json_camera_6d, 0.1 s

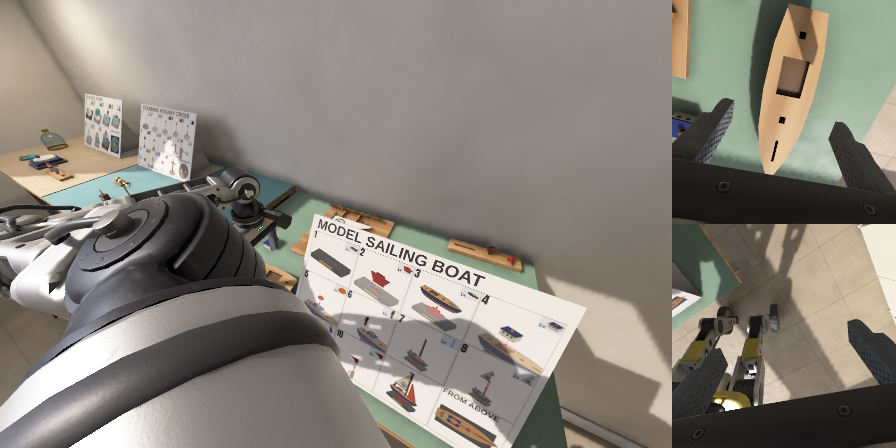R 397 235 -4, 0 77 63, 68 46 -57, 110. L -191 85 578, 0 78 63, -43 57 -70, 88. Base. Head 57 39. Camera 1352, 0 -78 -63
{"right": {"position": [0.397, 0.235, -0.004], "rotation": [0.733, -0.431, 0.526, 0.680, 0.464, -0.568], "gripper": 0.110}, "left": {"position": [-0.191, 0.085, 0.578], "rotation": [0.901, 0.274, -0.337, -0.434, 0.568, -0.699], "gripper": 0.088}, "base": [0.000, 0.000, 0.000], "head": [1.002, 0.682]}

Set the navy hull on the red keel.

{"right": {"position": [0.397, 0.235, -0.004], "rotation": [0.733, -0.431, 0.526, 0.680, 0.464, -0.568], "gripper": 0.110}, "left": {"position": [-0.194, 0.089, 0.579], "rotation": [0.908, 0.267, -0.323, -0.419, 0.571, -0.706], "gripper": 0.088}, "base": [0.000, 0.000, 0.000], "head": [1.001, 0.682]}
